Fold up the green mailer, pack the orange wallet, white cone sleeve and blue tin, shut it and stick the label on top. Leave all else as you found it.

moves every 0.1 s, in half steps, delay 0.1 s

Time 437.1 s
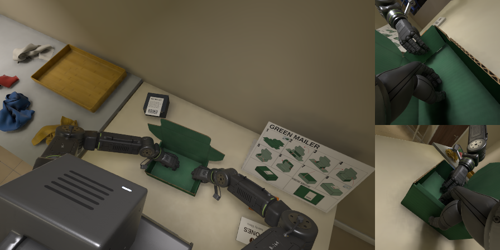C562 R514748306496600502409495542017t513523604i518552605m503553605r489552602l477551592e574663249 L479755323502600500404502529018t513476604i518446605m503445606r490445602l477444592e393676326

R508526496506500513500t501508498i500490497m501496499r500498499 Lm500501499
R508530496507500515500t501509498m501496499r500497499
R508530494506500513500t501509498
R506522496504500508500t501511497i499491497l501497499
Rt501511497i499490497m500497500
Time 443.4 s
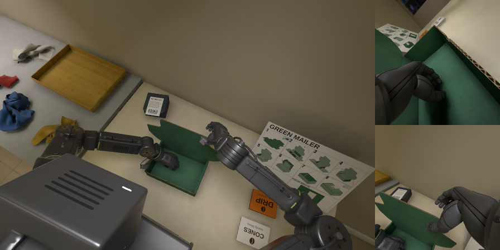C562 R518676331454586519540501592046t513510604i517568605m503568605r489569602l477570591e582647246 L479755323501600500404501529018t513476605i518446605m503445605r490445602l477444592e393676326

hold
R498500499
R497504501t500504500i500497500m500497500r500497500l500496500
R490518503t500506500i500495500m500495500r500495500l500493500e495504507
R481534506i500495500m500495500r500495500
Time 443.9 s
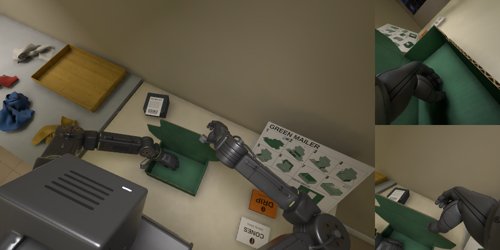C562 R518676332455587521542500591045t513511604i517568605m503568606r489569602l477570591e581647247 L479755323501600500404501529018t513476604i518446605m503445605r490445602l477444592e393676326

R472546507t500504500i500495500m500494500r500495500l500494500
R470550506t500504500i500495500m500494500r500495500l500494500
R470548506t500504500i500495500m500494500r500495500l500494500
R475544506t500504500i500495500m500494500r500495500l500495500
R482530504t500504500i500495500m500494500r500495500l500495500
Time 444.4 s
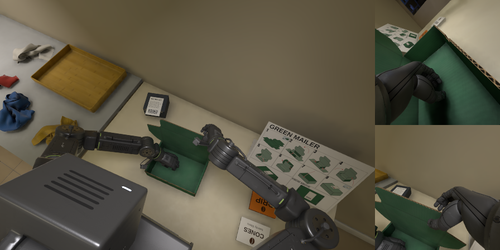C562 R514685333455587520542500591029t513518604i517559605m503559606r489560602l477559591e578652250 L479755323501600500404501529018t513476604i518446605m503445605r490445602l477444592e393676326

Rt500504500i500495500m500494500r500495500l500495500
Rt500504500i500495500m500494500r500495500l500496500
Rt500505500i500495500m500494500r500495500l500496500
Rt500505500i500495500m500494500r500495500l500496500
Rt500505500i500495500m500494500r500494500l500496500
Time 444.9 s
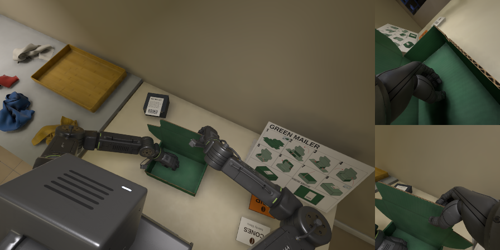C562 R511689334455587520542500591016t513523605i517553605m503550606r489553602l477553591e577655251 L479755323501600500404501529018t513476604i518446605m503445605r490445602l477444592e393676326

Rt500505500i500495500m500494500r500494500l500496500
Rt500505500i500495500r500494500l500496500
Rt500505500i500494500r500495500l500496500
Rt500504499i500498499m501497499r500494500l500494500
Rt501512495i500495497m501495497r500494500l500494500
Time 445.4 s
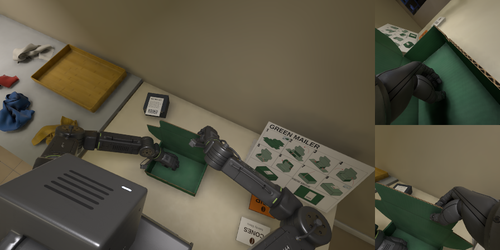C562 R511688334455587520542500591002t513530605i517544606m503543606r489544603l477546591e577655251 L479755323501600500404501529018t513476604i518446605m503445605r490445602l477444592e393676326

R498502499503498499500t502520491i499492495m501492495r501496498
R498502499510500495500t502522490i499492496r501495497l501499500
R499502497520500490500t502522490r501495497l502499500
R499502497532500486500m501493497r501496498
R499504497538500483500t502521491l501498499e496530475
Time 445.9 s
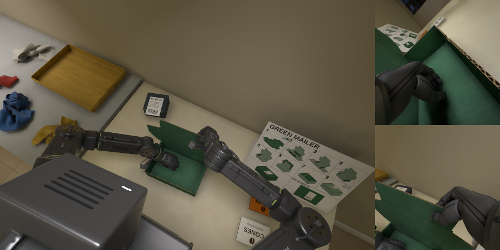C562 R511689334457587525541494591000t513531604i516542604m503542605r489541603l477542592e577656250 L479755323501600500404501529018t513476604i518446605m503445605r490445602l477444592e393676326

R499506497540500482500l500498499
R498508499543502481500
R501510503543502481500i500490496m499492496
R502514507543502481500
R504520512543502481500t500518492i501488495e480546474
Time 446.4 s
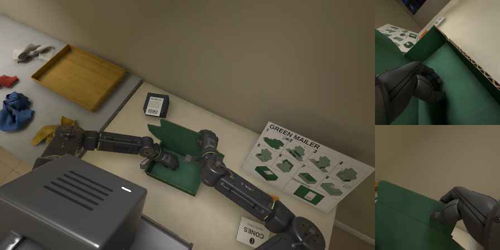C562 R512689334468580550538462585000t514533604i516544605m504541606r490540602l477541592e575664244 L479755323501600500404501529018t512476604i518446605m503445605r490445602l477444592e393676326

R507526515543502481500
R507530517543500481500
R506532519543500479500t497518492i497490496m502494496r500498499
R505538521543502479500t499518492i496488495
R507544524543502479500e461550491
